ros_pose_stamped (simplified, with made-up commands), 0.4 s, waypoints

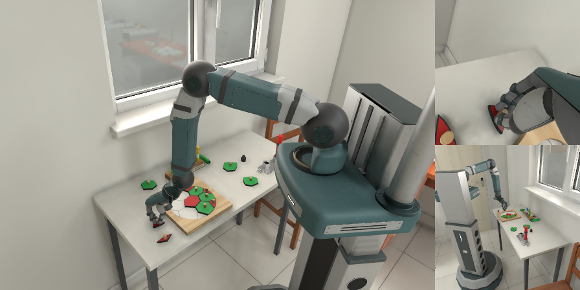R 510 -202 27, -2 9 -100, 85 -53 -7, 4, tips 15 37 124, 24 54 125, 6 58 125. Base. Camera 418 620 859, -13 -84 -52, -99 12 4
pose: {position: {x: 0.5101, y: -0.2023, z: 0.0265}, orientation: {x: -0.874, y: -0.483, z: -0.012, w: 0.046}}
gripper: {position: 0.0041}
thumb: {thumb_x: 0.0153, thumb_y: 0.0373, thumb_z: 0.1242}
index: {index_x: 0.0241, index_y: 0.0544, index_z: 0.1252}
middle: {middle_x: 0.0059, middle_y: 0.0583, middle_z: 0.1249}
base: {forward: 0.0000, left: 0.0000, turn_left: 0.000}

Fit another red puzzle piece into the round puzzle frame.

pose: {position: {x: 0.4735, y: -0.2064, z: 0.0567}, orientation: {x: -0.880, y: -0.472, z: -0.009, w: 0.040}}
gripper: {position: 0.0000}
thumb: {thumb_x: 0.0156, thumb_y: 0.0406, thumb_z: 0.1231}
index: {index_x: 0.0236, index_y: 0.0535, index_z: 0.1247}
middle: {middle_x: 0.0059, middle_y: 0.0562, middle_z: 0.1239}
base: {forward: -0.0001, left: 0.0000, turn_left: 0.000}
